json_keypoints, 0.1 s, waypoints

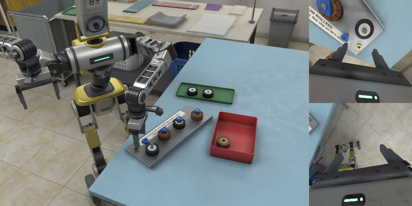R 345 -312 281, 0 0 -100, 0 -100 0, 110. L 521 -3 90, 1 0 -100, 76 -65 0, 74. Base. Camera 1339 -310 891, -73 34 -59, 45 89 -5
{"right": {"points": [344.8, -312.4, 401.4, 344.7, -247.3, 281.4, 344.8, -377.3, 281.3]}, "left": {"points": [520.8, -2.6, 210.0, 557.0, -33.4, 90.2, 485.9, 27.9, 89.8]}, "base": [0.0, 0.0, 0.000]}

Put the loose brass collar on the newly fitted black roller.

{"right": {"points": [344.9, -312.3, 401.6, 344.9, -247.3, 281.6, 344.9, -377.3, 281.5]}, "left": {"points": [504.3, -21.0, 178.5, 528.0, -40.1, 58.6, 482.5, -1.2, 58.3]}, "base": [-0.1, -0.1, 0.000]}
